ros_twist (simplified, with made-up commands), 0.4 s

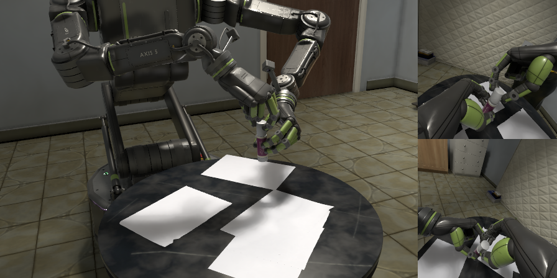R 530 152 581, -16 21 -96, 79 62 0, 15, tips 15 32 124, 23 63 125, 6 62 125, -10 43 56, -22 42 51. L 528 159 526, 27 -82 -50, -96 -28 -5, 15, tips 14 -31 124, 22 -61 125, 4 -62 124, -10 -43 56, -22 -42 51. Camera 1306 -210 869, -89 28 -35, 31 95 -5

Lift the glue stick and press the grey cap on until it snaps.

right_twist: {linear: {x: 0.001, y: -0.001, z: -0.038}, angular: {x: 0.00, y: 0.00, z: 0.00}}
right_gripper: {position: 0.000}
right_thumb: {thumb_x: 0.000, thumb_y: 0.003, thumb_z: -0.003}
right_index: {index_x: 0.000, index_y: -0.003, index_z: -0.002}
right_middle: {middle_x: 0.001, middle_y: -0.003, middle_z: 0.000}
right_ring: {ring_x: 0.000, ring_y: 0.000, ring_z: 0.000}
right_little: {little_x: 0.000, little_y: 0.000, little_z: 0.000}
left_twist: {linear: {x: 0.000, y: -0.001, z: 0.001}, angular: {x: 0.00, y: 0.00, z: 0.00}}
left_gripper: {position: 0.001}
left_thumb: {thumb_x: -0.002, thumb_y: 0.000, thumb_z: 0.000}
left_index: {index_x: 0.000, index_y: 0.000, index_z: 0.000}
left_middle: {middle_x: 0.001, middle_y: -0.001, middle_z: 0.003}
left_ring: {ring_x: 0.000, ring_y: 0.000, ring_z: 0.000}
left_little: {little_x: 0.000, little_y: 0.000, little_z: 0.000}
